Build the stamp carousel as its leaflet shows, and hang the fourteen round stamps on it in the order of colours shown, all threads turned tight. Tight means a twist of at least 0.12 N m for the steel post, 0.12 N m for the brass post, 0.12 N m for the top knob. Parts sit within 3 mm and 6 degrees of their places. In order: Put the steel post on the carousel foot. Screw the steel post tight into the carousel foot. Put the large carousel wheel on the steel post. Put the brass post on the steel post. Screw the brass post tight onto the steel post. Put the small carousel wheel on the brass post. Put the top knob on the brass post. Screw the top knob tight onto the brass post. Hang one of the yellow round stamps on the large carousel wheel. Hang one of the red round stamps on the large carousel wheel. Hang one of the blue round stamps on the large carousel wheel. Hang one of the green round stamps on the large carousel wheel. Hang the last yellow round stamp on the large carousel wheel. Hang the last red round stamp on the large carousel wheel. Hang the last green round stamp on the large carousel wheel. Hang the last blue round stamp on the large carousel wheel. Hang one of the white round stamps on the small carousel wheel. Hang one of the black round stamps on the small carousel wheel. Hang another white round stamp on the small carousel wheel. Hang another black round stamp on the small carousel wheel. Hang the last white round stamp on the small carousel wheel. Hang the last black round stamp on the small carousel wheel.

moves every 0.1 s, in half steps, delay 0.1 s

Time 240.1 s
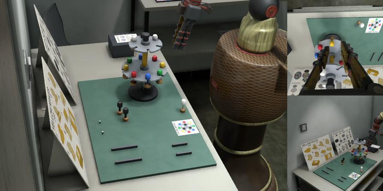C536 R544718637474596494525501403034e636584670

R462552400498520500500
R449552408498520500500
R433552418498520500500
R423552428498520502500
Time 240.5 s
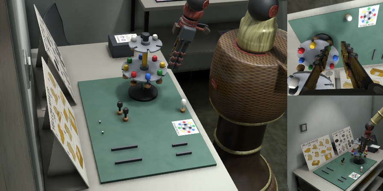C536 R538729617475597498511501401034e617589659

R413552437498520502500
R409550440498520502500
R406550442498520502500
R408550444498520502500
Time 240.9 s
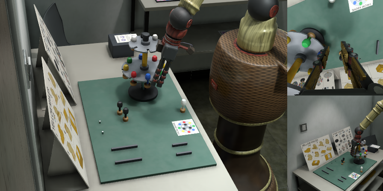C536 R521740603475597502497501400034e598598644

R410548444498520502500
R414544447498518502500
R430534458497514504500
R454522474499510504500
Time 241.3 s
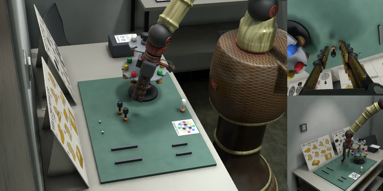C536 R504750591476597505483501401034e582610632

R477508490
hold
hold
hold
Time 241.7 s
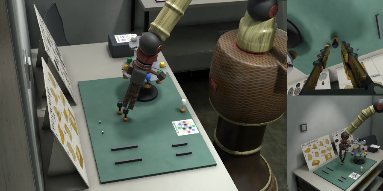C536 R497753587475597506479501402034e577615628

R500498502
hold
hold
hold
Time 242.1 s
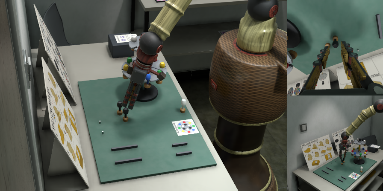C536 R497754587475597506479500402034e577615628

R499496504
hold
hold
hold
R500506502498500500500
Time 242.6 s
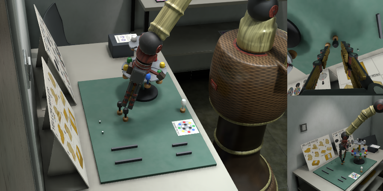C536 R497753587475597506479500402034e577615629

R498518502
R493532503
R491538505
R493534505
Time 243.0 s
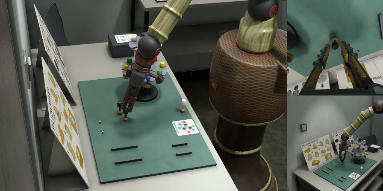C536 R496758587475597505479500402034e575618628

R497526504500500500484
R498512502
R500504502
hold
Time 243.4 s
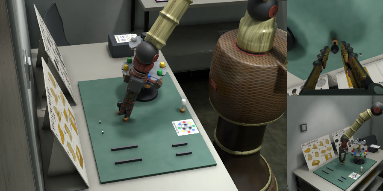C536 R495764587475597506479500402034e572622626

hold
hold
hold
hold
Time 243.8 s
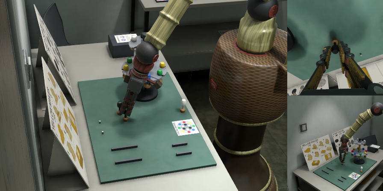C536 R495764587475597505479500402022e572622626

hold
hold
hold
R501494504
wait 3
R506482501
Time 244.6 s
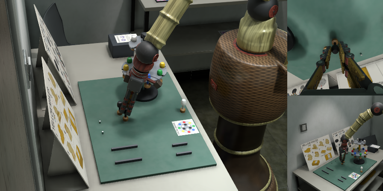C536 R495763587475597505479500402022e572622626

R514464502500504500500
R529438511500510500500
R547422524500514500500
R561414537500516500500
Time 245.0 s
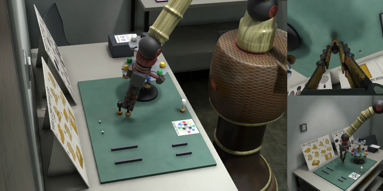C536 R498756588475597506475500403022e576617628

R569414546500516500500
R571418549500518498500
R569418548500518498500
R569420548502518498500
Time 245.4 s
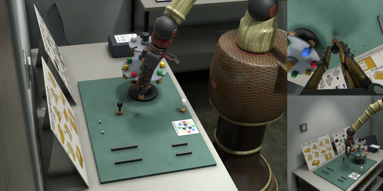C536 R512739597475597508464499407022e590604637

R571418549502518498500
R571418549500518498500
R571418550500518498500
R565420558500518498500
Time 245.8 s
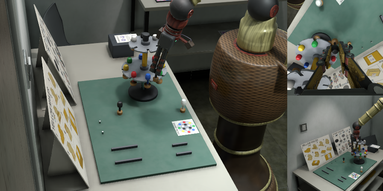C536 R525724606476596511453498412022e605594648

R555426568503518496500
R535438583503520496500
R513456589502520498500
R497476577502516498500
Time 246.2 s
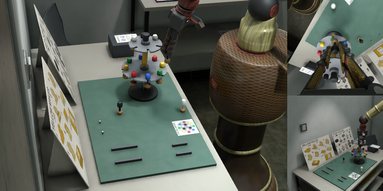C536 R535711620479597514442499418022e620587660

R489488553502510500500
R491496527
R498496512500502500500
hold
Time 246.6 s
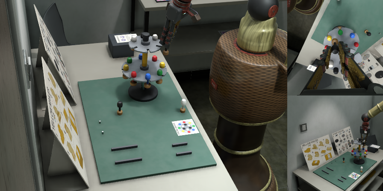C536 R533709629480597516438500422022e623586663

R503496505500500500500
hold
hold
R489498502
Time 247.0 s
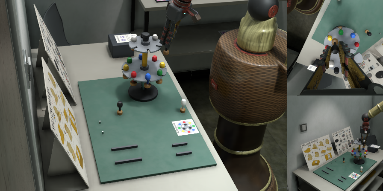C536 R533709629480597516437500422022e623586663

R477500504
R468502509
R467504513
R469502513
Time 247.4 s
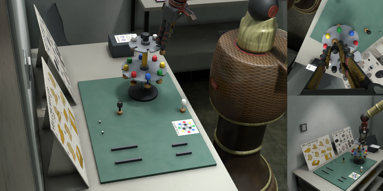C536 R529710630480597516437500422022e620587662

R478504512500500502512
R486502508
hold
R502498502500500500500
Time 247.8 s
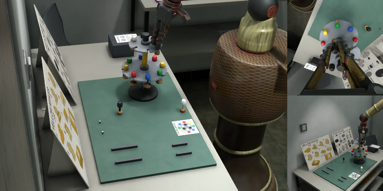C536 R524711631480597516437500422023e617587661

hold
hold
hold
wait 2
R514494492
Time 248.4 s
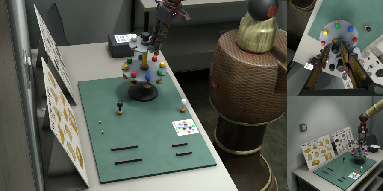C536 R524711631480597516437500422034e616587661

R530492481
R548492466
R558502457
R561532453
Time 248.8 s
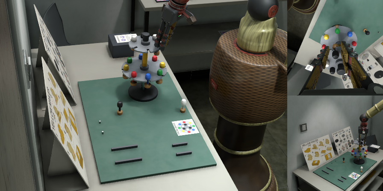C536 R531710626480597516437500422034e619587661

R554566456500502500500
R552590458500504500500
R549600460498504500500
R551602460498504498500
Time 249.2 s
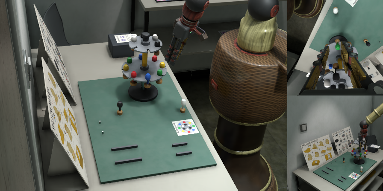C536 R541724616480596517436500423034e618589657

R551600462498504500500
R551598462498504500500
R547592463498504500500
R537572472
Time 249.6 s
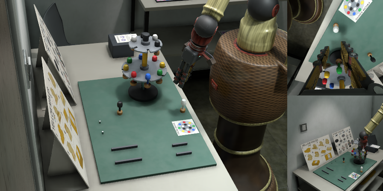C536 R551744608481596518434501425034e611596646

R525548482
R513522494
hold
hold
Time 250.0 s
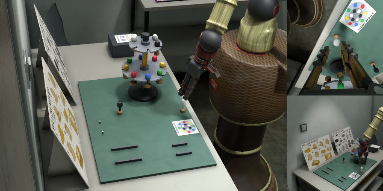C536 R555753604481597518433500426034e608602639

hold
hold
R500506498
R499516494
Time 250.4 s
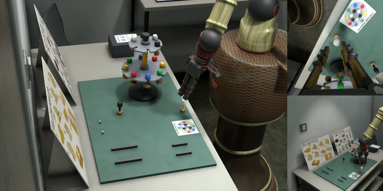C536 R555753604481597517433500425034e608602639

R497532495
R496538499498502502500
R495536505
R497526508500500500484
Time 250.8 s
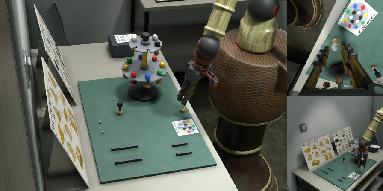C536 R554760603481597517433500426034e605606636

R499514506
R500504502
R500498502498500502500
hold
